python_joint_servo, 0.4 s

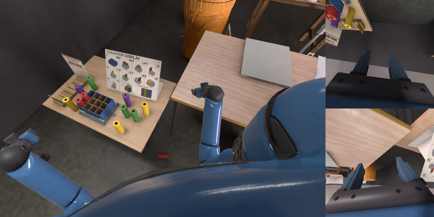R joints 27 -3 122 5 -76 -18, 503 -406 1105, 65 -22 -73, 18 97 -14, 80. L joints 32 -3 133 0 -78 0, 475 458 1190, 68 41 -60, -52 86 0, 47. Torso joints 845. Base. Camera 94 -23 1755, 48 -17 -86, -34 -94 0
right.servo_j([0.465, -0.056, 2.136, 0.093, -1.330, -0.318])
right.gripper.move(0.080)
left.servo_j([0.554, -0.047, 2.328, 0.008, -1.357, -0.008])
left.gripper.move(0.047)
torso.move(0.845)
base.move(0.000, 0.000, 0.000)

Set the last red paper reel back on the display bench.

right.servo_j([0.405, -0.056, 1.989, 0.169, -1.326, -0.548])
